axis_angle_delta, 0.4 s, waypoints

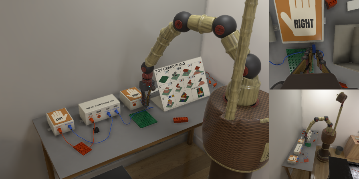R 636 112 55, 2 0 -100, -19 -98 0, 12. Base. Camera -597 1283 1207, 64 -56 -52, -66 -75 0

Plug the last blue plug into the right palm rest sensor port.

position: 0.7 -0.1 0.2; rotation: -0.26 -0.94 0.22 0.1; gripper: 0.0
base: 0.0 -0.1 0.0
